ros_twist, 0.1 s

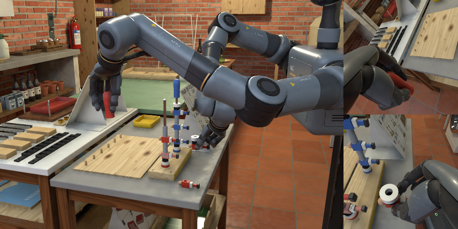R 440 -43 126, 55 -16 -82, -50 -85 -17, 4, tips 16 33 123, 25 61 124, 6 45 63, -14 42 57. L 702 207 341, 0 1 -100, -55 83 0, 14, tips 17 -34 123, 25 -63 124, 6 -65 124, -14 -61 121. Base. Camera 520 1105 586, 2 -96 -29, -100 -2 0

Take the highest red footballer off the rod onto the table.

right_twist: {linear: {x: 0.025, y: -0.009, z: -0.187}, angular: {x: 0.01, y: 0.02, z: -0.01}}
right_gripper: {position: 0.000}
right_thumb: {thumb_x: 0.000, thumb_y: 0.000, thumb_z: 0.000}
right_index: {index_x: 0.000, index_y: 0.000, index_z: 0.000}
right_middle: {middle_x: 0.000, middle_y: 0.000, middle_z: 0.000}
right_ring: {ring_x: 0.000, ring_y: 0.000, ring_z: 0.000}
left_twist: {linear: {x: 0.000, y: 0.000, z: 0.000}, angular: {x: 0.00, y: 0.00, z: 0.00}}
left_gripper: {position: 0.000}
left_thumb: {thumb_x: 0.000, thumb_y: 0.000, thumb_z: 0.000}
left_index: {index_x: 0.000, index_y: 0.000, index_z: 0.000}
left_middle: {middle_x: 0.000, middle_y: 0.000, middle_z: 0.000}
left_ring: {ring_x: 0.000, ring_y: 0.000, ring_z: 0.000}
cmd_vel: {linear: {x: 0.000, y: 0.000}, angular: {z: 0.00}}
